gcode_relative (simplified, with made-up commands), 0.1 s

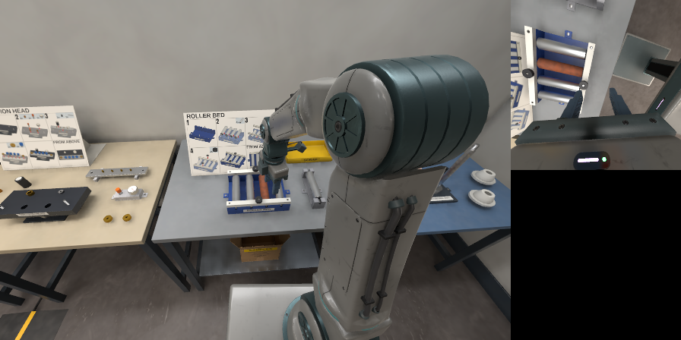R 447 92 205, 0 0 -100, -93 -38 0, 50. Base. Camera 4 150 726, 70 0 -71, -1 -100 0

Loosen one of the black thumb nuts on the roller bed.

G91 G1 X7.0 Y8.9 Z-13.7 A0.3 B0.3 C-11.9 S50.1
